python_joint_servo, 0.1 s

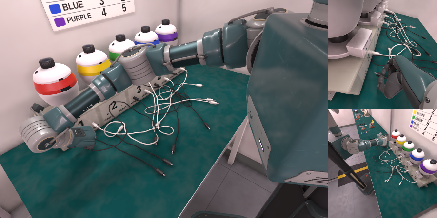R joints 74 13 -96 61 -118 107 10, 607 -126 33, 36 -19 -91, -66 -75 -10, 0, tips 19 35 107, 19 55 108, 7 45 62, -11 43 56, -22 42 51. Torso joints 704. Base. Camera 233 264 538, 13 -77 -62, -99 -14 -3
arm.servo_j([1.288, 0.231, -1.674, 1.070, -2.060, 1.872, 0.178])
arm.gripper.move(0.000)
arm.move_thumb(0.019, 0.035, 0.107)
arm.move_index(0.019, 0.055, 0.108)
arm.move_middle(0.007, 0.045, 0.062)
arm.move_ring(-0.011, 0.043, 0.056)
arm.move_little(-0.022, 0.042, 0.051)
torso.move(0.704)
base.move(0.000, 0.000, 0.000)

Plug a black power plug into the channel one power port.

arm.servo_j([1.291, 0.244, -1.686, 1.103, -2.073, 1.862, 0.165])
arm.move_thumb(0.022, 0.060, 0.088)
arm.move_index(0.024, 0.034, 0.092)
